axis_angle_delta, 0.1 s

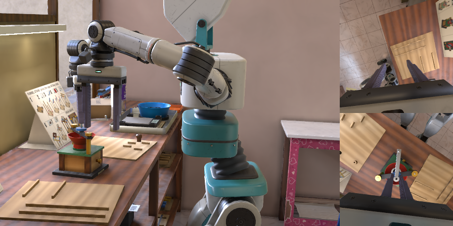R 506 -37 200, -4 -2 -100, -27 96 -1, 20. L 370 370 273, 0 0 -100, 97 -24 0, 75. Base. Camera 170 1712 573, 1 -98 -19, -100 -1 3

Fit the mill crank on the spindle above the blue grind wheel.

right position: 0.1 0.0 -0.5; rotation: 0.65 -0.58 -0.49 0.1; gripper: 0.8
left position: 0.0 0.0 0.0
base: 0.0 0.0 0.0
